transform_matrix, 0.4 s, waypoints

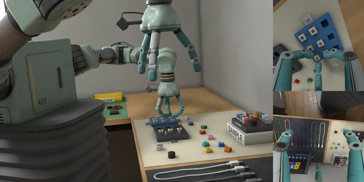R 452 -18 286, 0 0 -100, 0 100 0, 142, tips 0 -82 147, 71 41 147, -71 41 147. L 318 476 30, 0 -1 -100, -43 90 -1, 27, tips 0 22 133, 18 -10 133, -19 -11 133. Base. Camera 662 -716 374, -37 91 -18, 93 36 -9
right matrix: -1.000 0.003 -0.002 0.452 0.003 1.000 -0.001 -0.018 0.002 -0.001 -1.000 0.286; gripper: 0.142; thumb: 0.000 -0.082 0.147; index: 0.071 0.041 0.147; middle: -0.071 0.041 0.147
left matrix: -0.905 -0.426 0.001 0.318 -0.426 0.905 -0.009 0.476 0.003 -0.008 -1.000 0.030; gripper: 0.027; thumb: 0.000 0.022 0.133; index: 0.018 -0.010 0.133; middle: -0.019 -0.011 0.133
base: 0.000 0.000 0.000

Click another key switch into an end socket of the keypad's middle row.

right matrix: -1.000 0.003 -0.002 0.452 0.003 1.000 -0.002 -0.018 0.002 -0.002 -1.000 0.286
left matrix: -0.905 -0.425 0.000 0.316 -0.425 0.905 -0.001 0.499 0.000 -0.001 -1.000 0.019; index: 0.019 -0.010 0.133
